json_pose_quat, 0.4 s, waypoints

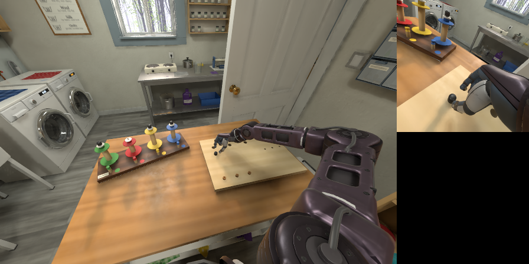R 463 -380 58, 3 34 -94, 100 -7 1, 16, tips 12 19 104, 13 60 106, 5 36 62, -8 34 56, -17 33 50. Base. Head -32 39. Camera 122 -49 549, 65 -41 -64, -53 -85 0
{"arm": {"position": [0.463, -0.380, 0.058], "rotation": [0.116, -0.721, -0.670, -0.131], "gripper": 0.016, "thumb": [0.012, 0.019, 0.104], "index": [0.013, 0.060, 0.106], "middle": [0.005, 0.036, 0.062], "ring": [-0.008, 0.034, 0.056], "little": [-0.017, 0.033, 0.050]}, "base": [0.000, 0.000, 0.000], "head": [-0.562, 0.687]}

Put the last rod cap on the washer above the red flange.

{"arm": {"position": [0.461, -0.382, 0.052], "rotation": [0.117, -0.721, -0.670, -0.132], "thumb": [0.012, 0.019, 0.105], "middle": [0.005, 0.036, 0.063]}, "head": [-0.560, 0.687]}
